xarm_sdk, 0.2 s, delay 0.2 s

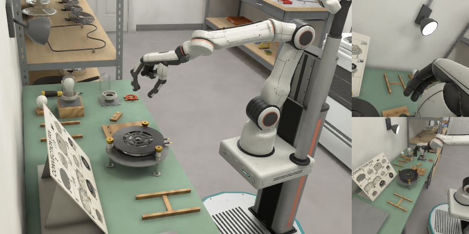R 558 -150 266, 30 -8 -95, 64 -72 26, 39, tips 21 36 177, 34 96 178, 9 96 178, -14 57 94, -30 55 85. Base. Camera 1146 1112 919, -44 -76 -48, -88 47 8
arm.set_servo_cartesian([558.5, -150.4, 265.8, 164.6, -9.7, 44.5])
arm.set_gripper_position(245)
arm.move_thumb(21.4, 35.9, 176.5)
arm.move_index(34.0, 96.5, 177.9)
arm.move_middle(9.0, 96.5, 177.6)
arm.move_ring(-13.8, 56.6, 93.7)
arm.move_little(-30.2, 55.2, 84.8)
base.move(0.0, 0.0, 0.0)

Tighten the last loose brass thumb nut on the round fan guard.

arm.set_servo_cartesian([561.2, -155.7, 280.4, 163.4, -6.7, 50.1])
arm.set_gripper_position(243)
arm.move_thumb(21.9, 35.6, 176.4)
arm.move_middle(9.2, 97.0, 177.3)
arm.move_ring(-13.9, 56.5, 93.6)
arm.move_little(-29.8, 55.1, 84.8)
